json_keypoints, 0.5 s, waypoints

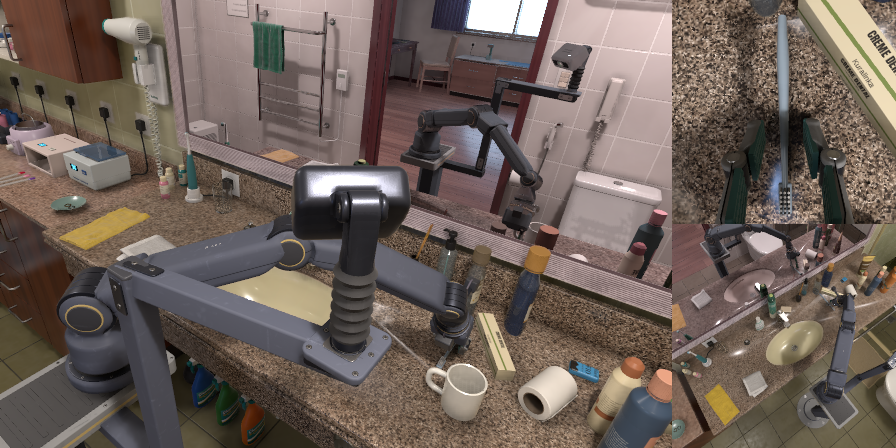R 596 -451 933, 52 1 -86, 1 -100 0, 34. Camera -128 -589 1594, 74 46 -49, 56 -82 6
{"arm": {"points": [534.0, -452.1, 1035.7, 595.5, -424.1, 932.9, 596.3, -477.9, 932.8]}}

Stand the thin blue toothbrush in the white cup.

{"arm": {"points": [538.0, -466.8, 1030.1, 596.9, -421.8, 932.0, 611.9, -473.5, 932.0]}}
